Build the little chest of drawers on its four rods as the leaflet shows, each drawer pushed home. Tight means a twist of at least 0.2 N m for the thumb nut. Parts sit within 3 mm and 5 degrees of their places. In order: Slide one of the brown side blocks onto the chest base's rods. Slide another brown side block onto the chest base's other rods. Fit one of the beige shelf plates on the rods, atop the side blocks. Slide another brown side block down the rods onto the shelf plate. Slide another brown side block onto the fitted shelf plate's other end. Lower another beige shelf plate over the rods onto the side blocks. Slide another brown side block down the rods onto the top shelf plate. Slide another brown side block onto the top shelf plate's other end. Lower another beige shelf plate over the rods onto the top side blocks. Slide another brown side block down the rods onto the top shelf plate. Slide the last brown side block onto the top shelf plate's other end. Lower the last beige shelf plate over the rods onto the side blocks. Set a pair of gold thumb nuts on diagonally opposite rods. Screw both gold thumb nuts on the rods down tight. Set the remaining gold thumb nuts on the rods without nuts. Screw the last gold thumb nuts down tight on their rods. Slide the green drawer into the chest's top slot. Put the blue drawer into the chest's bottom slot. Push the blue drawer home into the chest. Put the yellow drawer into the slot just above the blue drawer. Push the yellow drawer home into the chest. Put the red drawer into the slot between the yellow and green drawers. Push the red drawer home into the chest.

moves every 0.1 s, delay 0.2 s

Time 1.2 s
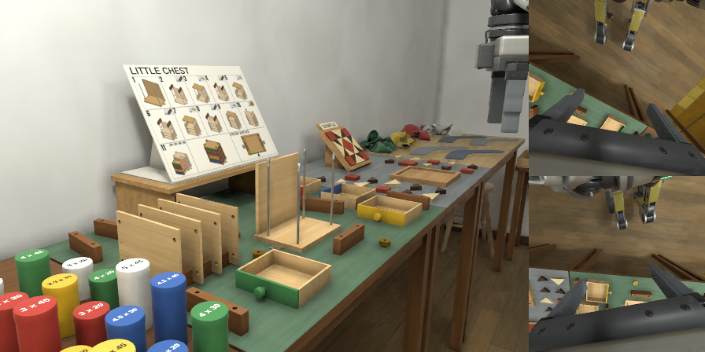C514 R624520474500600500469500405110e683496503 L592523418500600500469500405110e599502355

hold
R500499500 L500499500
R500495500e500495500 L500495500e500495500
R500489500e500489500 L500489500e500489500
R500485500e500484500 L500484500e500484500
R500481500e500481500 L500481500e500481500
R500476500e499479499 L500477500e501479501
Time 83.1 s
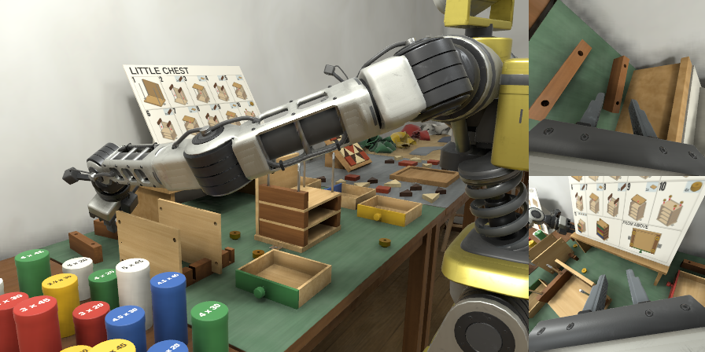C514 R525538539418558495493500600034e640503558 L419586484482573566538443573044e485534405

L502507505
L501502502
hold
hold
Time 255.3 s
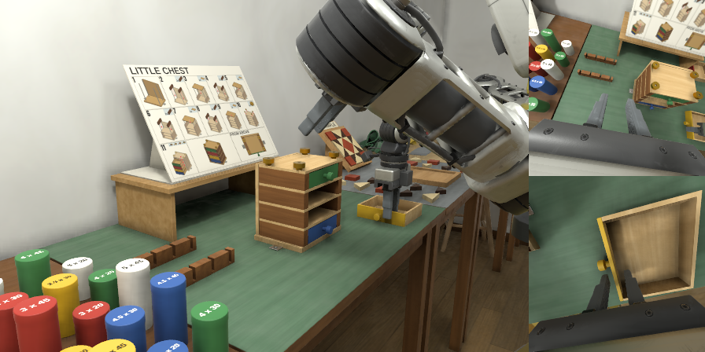C514 R580594515500600500564500577026e644517540 L519526435446574540560500580032e520496347

R500501500
R500500500501500500474
hold
hold
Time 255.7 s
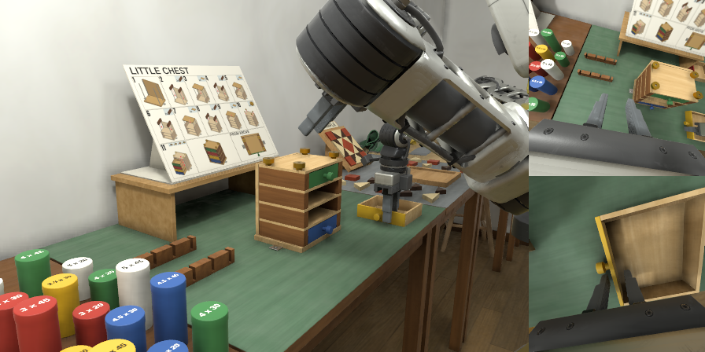C514 R580595515500600500564500577026e644517540 L519526435446574540560500580032e520496347

hold
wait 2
R500496499500499500500
R501491495500497500500
R505487485500491500500
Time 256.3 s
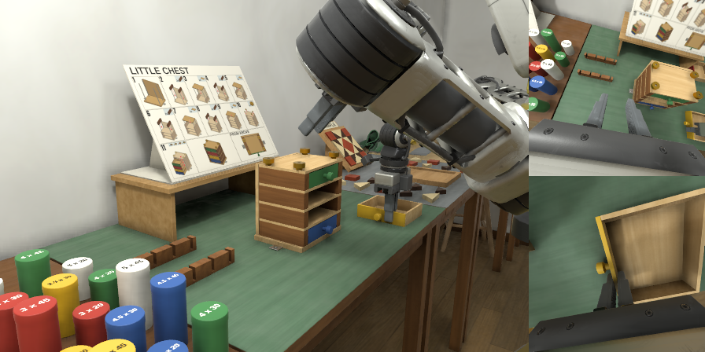C514 R580594515500600500563500578005e644517540 L519526435446574540560500580032e520496347

R509485472501484500500
R511488459502475500500
R509491449502467500500e476489496
R500493447501461500500e462486493
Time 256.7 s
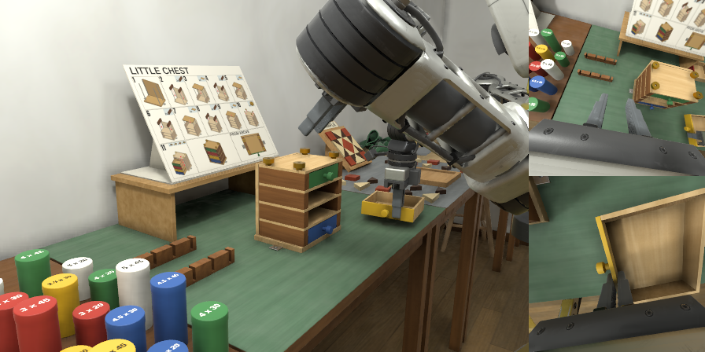C514 R584589503499600502542499591005e643514539 L519526435446574540560500580032e520496347

R492493449501459500500e453486489
R487493454502458500500e451488486
R484492460502457500500e454491483
R476492468501457500500e460494483
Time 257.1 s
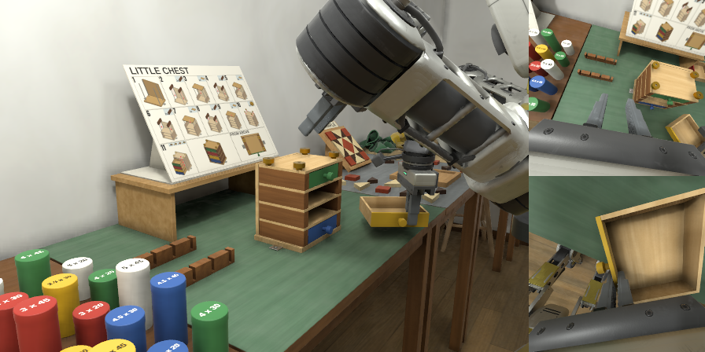C514 R582585481498600504482495598005e624508534 L519526435446574540560500580032e520496347

R469493478501460500500
R466494489501468500500
R468495498501477501500
R478498503500488501500
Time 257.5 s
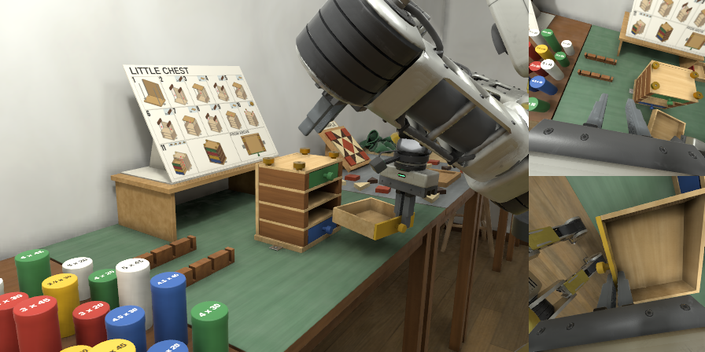C514 R570582471496600504430494571005e609507527 L519526435446574540560500580032e520495347

R488499504
R495499503
hold
R500500501
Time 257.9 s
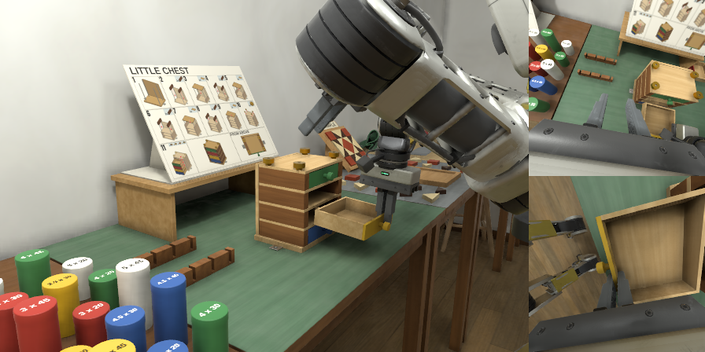C514 R563582472495600504423494563005e607508526 L519526435446574540560500580032e520495347

hold
hold
R498501501501499500500
R495502502
R495502501
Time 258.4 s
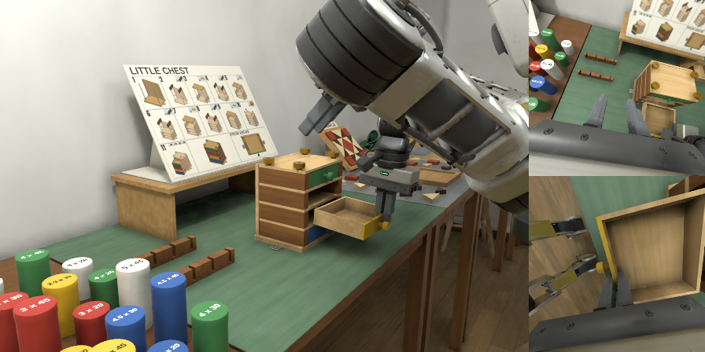C514 R563582472495600504423493563005e607508526 L519526435446574540560500580032e520495347

R497501501500500501500
R496502501
R495502502
R494501502
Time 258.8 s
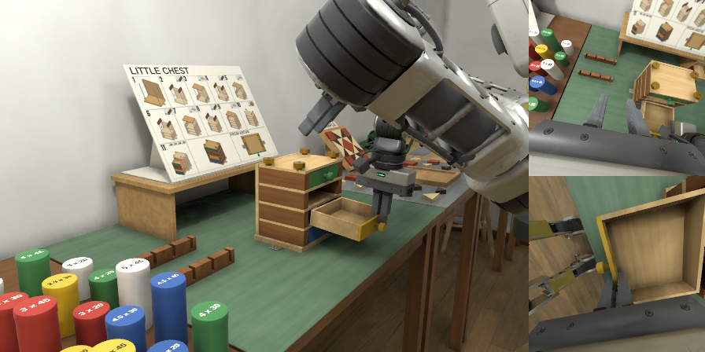C514 R561583473494600505423493563005e606509526 L519526435446574540560500580032e520495347

R495500502
R497500502499499499500
R498499502
hold
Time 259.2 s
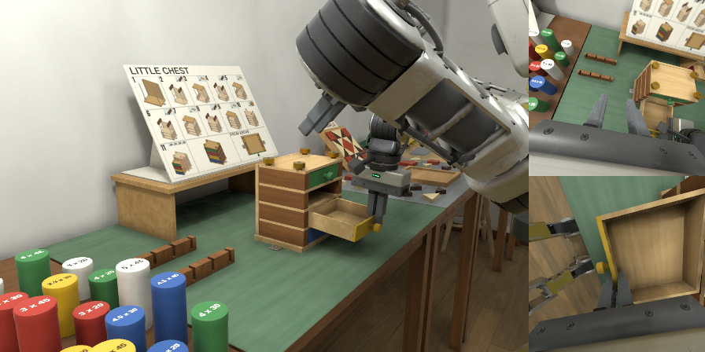C514 R559583474495600504422493562005e606510526 L519526435446574540560500580032e520495347

hold
R500500500
hold
R499499501500500499500
R495498505499499498500
R491497510498498497500
